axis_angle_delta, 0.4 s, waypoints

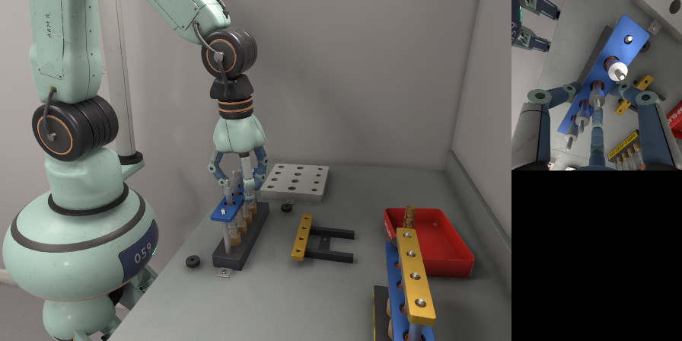R 320 3 115, -1 3 -100, 100 -3 -1, 43, tips 0 -33 147, 23 15 147, -23 15 147. Base. Camera 511 -525 406, -27 87 -41, 96 26 -7

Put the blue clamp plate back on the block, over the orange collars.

position: -0.1 0.0 -0.4; gripper: 2.8; thumb: 0.0 1.7 -0.6; index: 0.1 -1.1 -0.2; middle: 0.0 -1.2 -0.2
base: 0.0 0.0 0.0
